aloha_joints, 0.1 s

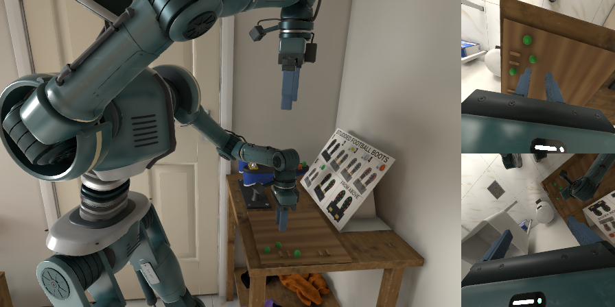R joints 129 2 -97 71 129 -97 69, 413 52 487, 0 0 -100, 0 100 0, 110. L joints 28 41 -41 109 49 -101 67, 401 226 81, 0 0 -100, -39 92 0, 28. Torso joints 437. Base. Camera 475 -613 583, -26 91 -32, 96 28 2
[0.487, 0.716, -0.721, 1.903, 0.858, -1.756, 1.170, 0.26, 2.247, 0.031, -1.699, 1.241, 2.243, -1.699, 1.209, 1.00, 0.437, 0.000, 0.000, 0.000]

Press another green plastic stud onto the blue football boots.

[0.471, 0.675, -0.754, 1.877, 0.811, -1.725, 1.184, 0.26, 2.247, 0.031, -1.699, 1.241, 2.243, -1.699, 1.209, 1.00, 0.437, 0.000, 0.000, 0.000]
